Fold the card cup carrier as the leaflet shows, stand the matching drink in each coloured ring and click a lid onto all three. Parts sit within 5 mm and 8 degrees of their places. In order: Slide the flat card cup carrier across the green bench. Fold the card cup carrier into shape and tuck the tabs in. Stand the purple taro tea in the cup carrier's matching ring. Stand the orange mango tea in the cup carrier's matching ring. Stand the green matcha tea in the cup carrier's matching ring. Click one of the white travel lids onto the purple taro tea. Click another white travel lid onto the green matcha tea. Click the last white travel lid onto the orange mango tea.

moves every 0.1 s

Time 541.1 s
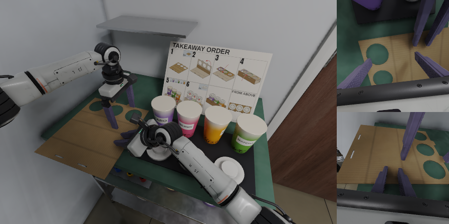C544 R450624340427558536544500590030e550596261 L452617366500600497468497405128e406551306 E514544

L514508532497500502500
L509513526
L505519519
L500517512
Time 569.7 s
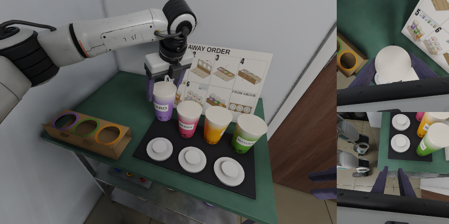C544 R584595285454587521541500591030e631562202 L492584360483594529587500550091e435530314 E514543

L459495493
L447493492500499500500
L446493491
L447493490
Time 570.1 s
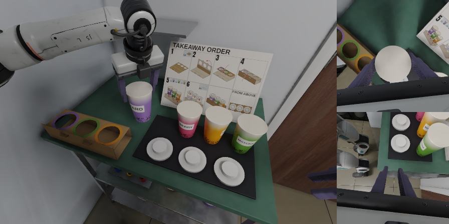C544 R584595285454586521541500591030e631562202 L469582356483594529586500551091e415530310 E514544

L446493490
L445493491500499500500e455497476
L446493491
L446493490
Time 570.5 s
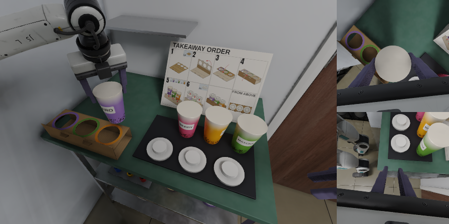C544 R584595285454586521541500591030e631562202 L445580352484594529586499551091e394530299 E514544

L447493490
L450493492499499500500
L455494493
L462495493
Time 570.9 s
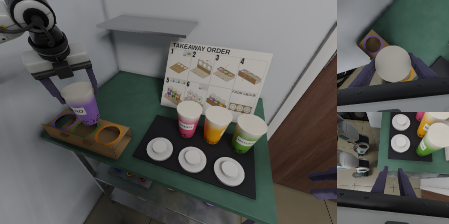C544 R584595285454586521541500591030e631562202 L424578348484595528585500552091e380532285 E514544

L470495494
L483496497
L495498499
hold
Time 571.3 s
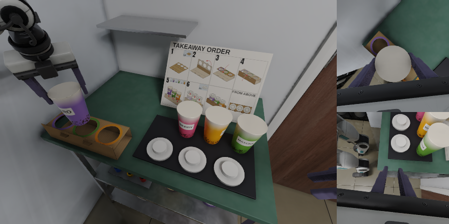C544 R584595285454587521541500591030e631562202 L418577347483595528585500552091e375533279 E514544

hold
L483498506
L466498512
L456499515
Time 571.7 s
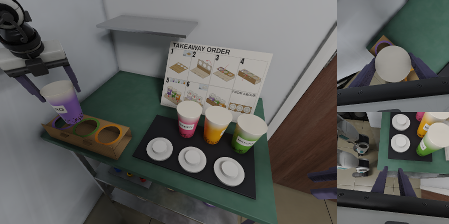C544 R584595285454587521541500591030e631562202 L408577351484595527585500552091e374534277 E514544

L456502515
L466515512
L478529508
L489536504
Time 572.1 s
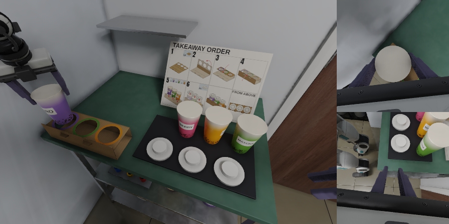C544 R584595285454587521541500591030e631562202 L395587355483595527585500552091e371536272 E514544

L497536501
L500530499
L501524498
L501518499
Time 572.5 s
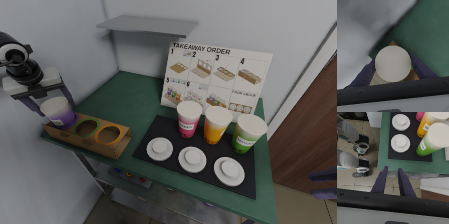C544 R584595285454587521541500591030e631562202 L394600355483595528585500552091e370538270 E514544

L500512500
L500505500
hold
hold
L501501500500500500519
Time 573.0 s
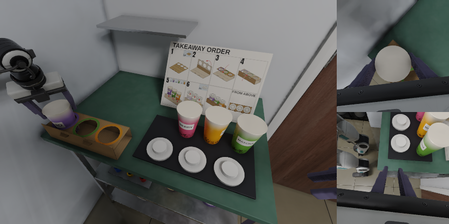C544 R584595285454587521541500591030e631562202 L394602355483595528585500552091e370539270 E514544

hold
hold
hold
hold
hold
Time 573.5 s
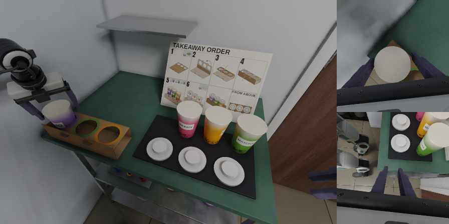C544 R584595285454587521541500591030e631562202 L394602355483594528585500552110e370539271 E514544

L501490496
L505471491
L514460488
Re500500500 L526460488e504490508
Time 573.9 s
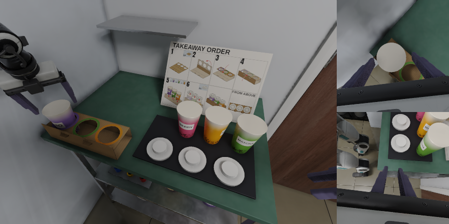C544 R584595285454587521541500591030e631562202 L399590352483594528585500552110e370537270 E514543

L539470490
L548481494499500500500
L553489495
L555491496
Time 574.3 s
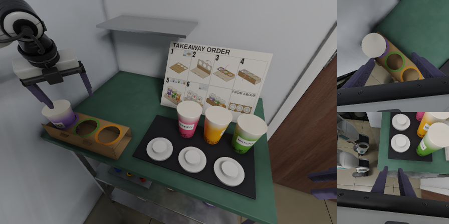C544 R584595285454587521541500591030e631562202 L420582349483595528585500552110e375534280 E514544

L555492496
L555493496
L555495496499501499500e531490530
L555497496
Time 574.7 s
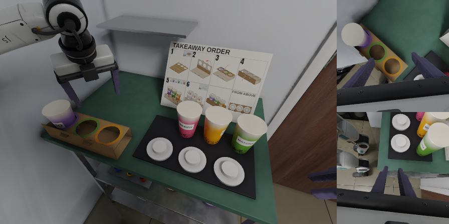C544 R584595285454587521541500591030e631562202 L445579347484595527586500552110e388531294 E514544

L555500496
L555501496499500499500
L555502496e541486521
L555503496e543485518
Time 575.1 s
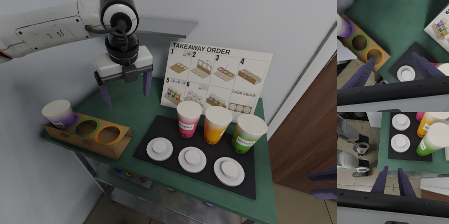C544 R584595285454587521541500591030e631562202 L469580346484595526586500552110e406527306 E514544

L555503496500501499500e545492516
L555504496499501499500
L554504496
L555504496
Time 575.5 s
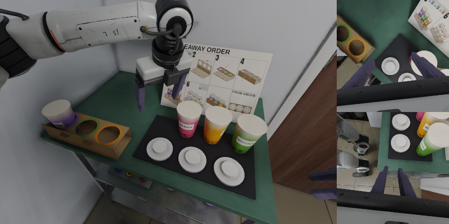C544 R584595285454587521541500591030e631562202 L493581344484596525586501551110e428524312 E514544

L555503496
L555503496500500499500
L555504496
L555504496500501499500
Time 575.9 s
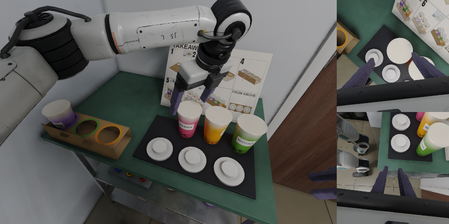C544 R584595285455587521541500591030e631562202 L518583342484596524586501552110e452525312 E514544

L553503496
L549503497500501499500
L543503497
L536502498
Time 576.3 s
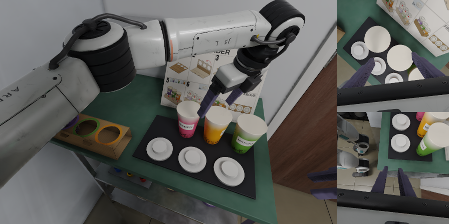C544 R584595285454587521541500591030e631562202 L538584341485596524586501551110e474526305 E514544

L524501499
L510501500
L502500501500500499500
hold
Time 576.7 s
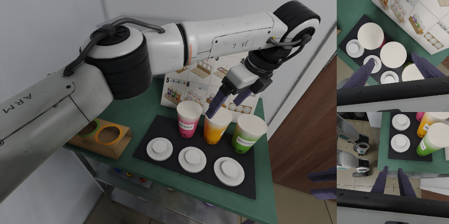C544 R584595285454587521541500591030e631562202 L543584341485596524586501551110e482526301 E514544

hold
L499513504500500500493
L497527507
L496531508
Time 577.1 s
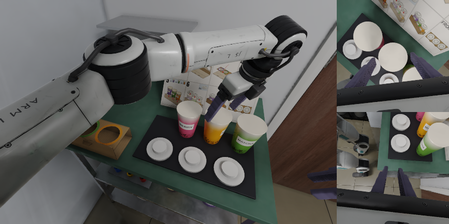C544 R584595285454587521541500591030e631562202 L542592342485596524586501551103e481529302 E514543

L496527507
L497522506
L497518505
L499510503
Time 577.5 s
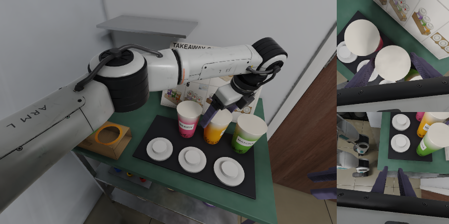C544 R584595285454587521541500591030e631562202 L541601345485596524586501551103e480534303 E514543

hold
L500500499
hold
hold
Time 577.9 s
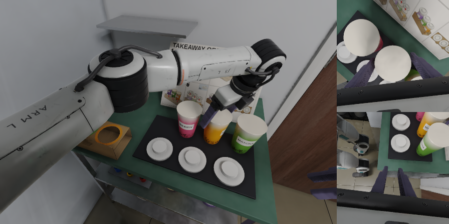C544 R584595285454587521541500591030e631562202 L541601345486596524586500551103e480535303 E514544

L500500500500500500485
hold
hold
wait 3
L500497500
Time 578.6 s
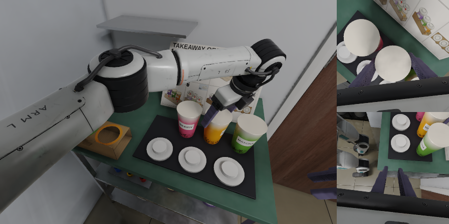C544 R584595285454587521541500591030e631562202 L541601345486596524586500551091e480535304 E514544

L500485500
L500469500
L501460500
L501461499
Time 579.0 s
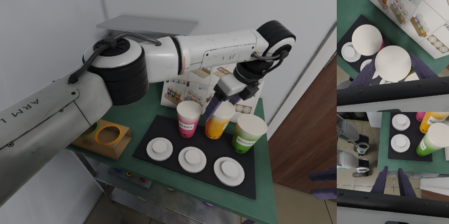C544 R584595285454587521541500591030e631562202 L541591345486596524586501551091e480529303 E514544

L500476499
hold
hold
hold
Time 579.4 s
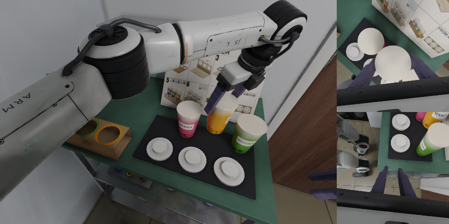C544 R584595285454587521541500591030e631562202 L541585345486596524586501551091e481526302 E514544

L500498500
L496496492500503500500
L489494477500507500500
L481492466500510499500
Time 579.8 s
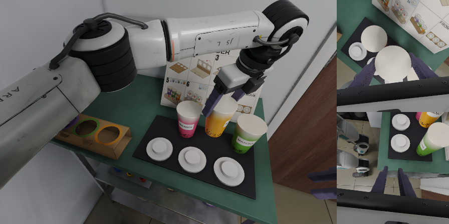C544 R584595285454586521541500591030e631562202 L538584338487596525590500544091e475525305 E514544

L473491462500512500500
L466491465500513500500
L462492472499513500500e454491511
L463494480499514501500e457486506
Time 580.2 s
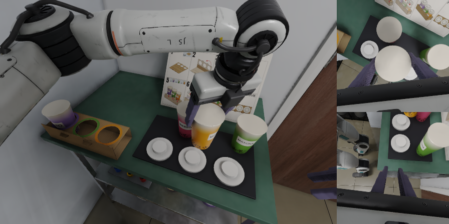C544 R584595285454586521541500591030e631562202 L523581325493596528597499526091e455522311 E514544

L471496488499516501500e464490503
L479497493499518501500e470497502
L484498496499518501500e473501502
L480498497499517500500e470503501
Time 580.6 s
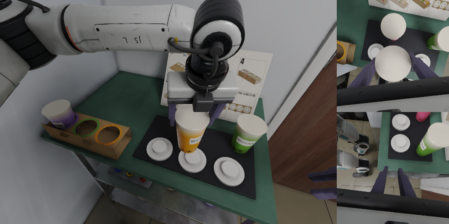C544 R584595285454586521541500591030e631562202 L513580322500596528600500499091e440520312 E514544

L469497496499517500500e458504499
L460497496500517501500e450503495
L456497496500517501500
L456497495500517500500
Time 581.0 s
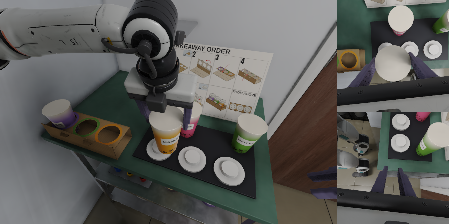C544 R584595285454586521541500591030e631562202 L496579320508596527596500473091e420522310 E514544

L455497495499517500500
L454497495499517501500
L455497495500517501500
L455497495500517500500
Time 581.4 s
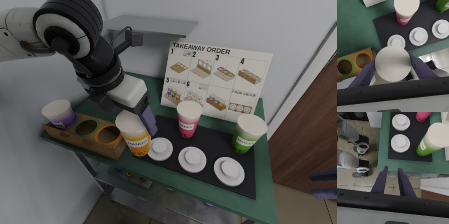C544 R584595285454586521541500591030e631562202 L476579318515596524586500448091e395527299 E514544

L455497495500517500500
L454497495500518501500
L454497495500518501500
L456497495500516501500
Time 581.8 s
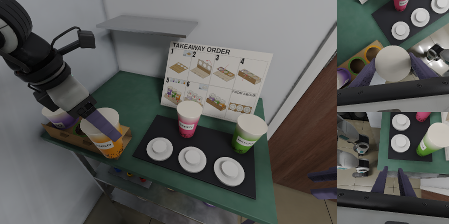C544 R584595285454586521541500591030e631562202 L456578315520596519569500427091e376533280 E514544

L460497495500515501500
L465498496500514501500
L471498497500511500500
L479498497500508500500
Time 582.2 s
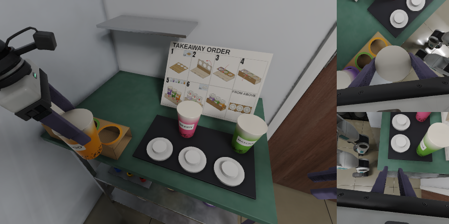C544 R584595285454586521541500591030e631562202 L441577313524596515554500416091e367535264 E514544

L490498499
L498498500
hold
hold
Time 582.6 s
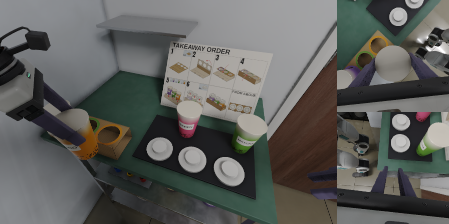C544 R584595285454587521541500591030e631562202 L440577313524596514552500415091e366536261 E514544

L505498518
L509499536
L512500545
R500500500 L512502544
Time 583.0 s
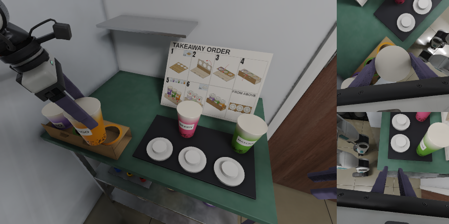C544 R584595285454587521541500591030e631562202 L444578328524596514552500415091e371535272 E514544

L509515535
L506530523e508502511
L502536511
L500535503
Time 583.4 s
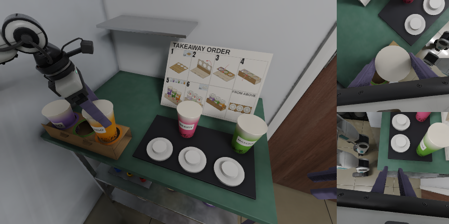C544 R584595285454587521541500591030e631562202 L446591337523596514552500415091e375536279 E514544

L499531500
L500525499
L500518499
L500512499
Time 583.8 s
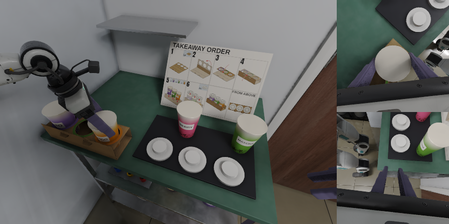C544 R584595285454587521541500591030e631562202 L446602337524596515552500415091e374539278 E514544

L500505500
hold
hold
L500501500500500500519
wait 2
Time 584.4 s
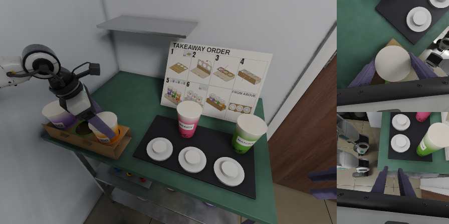C544 R584595285454587521541500591030e631562202 L446603337524596515552500415093e374540278 E514543

hold
hold
hold
L497489498
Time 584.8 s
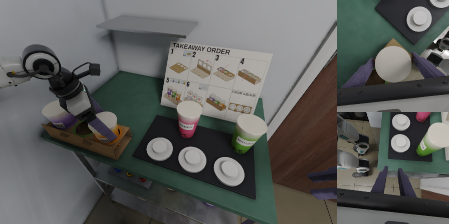C544 R584595285454587521541500591030e631562202 L446602337524596515552500415110e374540278 E514543

L493471496
L499460497500501500500
L514462502500502500500
L532473506500502500500
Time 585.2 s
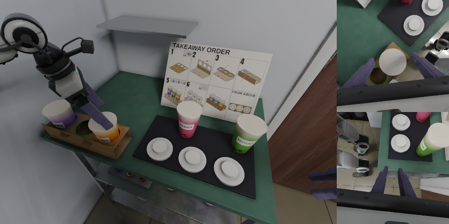C544 R584595285454587521541500591030e631562202 L449587337524596515551500414110e375537279 E514543

L546487507500502500500
L552496506500502500500e532494536
L555499502500503499500
L555499499501504499500
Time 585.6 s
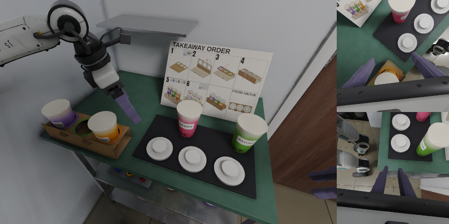C544 R584594285454587521541500591030e631562202 L472584339525596513547500412110e388534294 E514544

L555499496501505499500
L555500496500505498500
L555500495500504498500
L554500495501504499500
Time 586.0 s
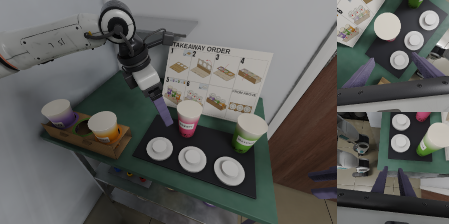C544 R584594285455587521541500591030e631562202 L496584337527596512541500409110e405534306 E514544

L554500495501504499500
L554500495501504498500e544495514
L554500496501503498500
L554499496501503499500
